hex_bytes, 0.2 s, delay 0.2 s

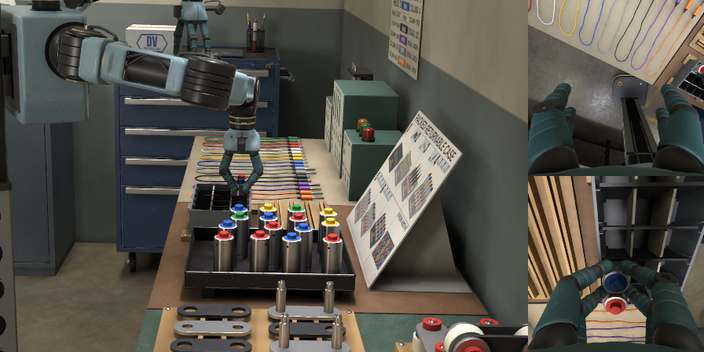R -38 521 1884, 0 100 0, -100 0 -2, 7, tips 19 -11 130, 19 12 130, -19 15 131, -19 -15 131. L -180 266 2235, 0 100 0, 44 0 -90, 112, tips 19 66 131, 19 -66 131, -19 -66 131, -19 66 131. Base. Camera 603, 1 26 97, 100 -3 0

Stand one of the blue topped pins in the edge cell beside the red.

80180181C800800800FFF80077E82680089D8378008A283F80076783A7FB8007FE800800800000800800800800800800800800800800800800800800800
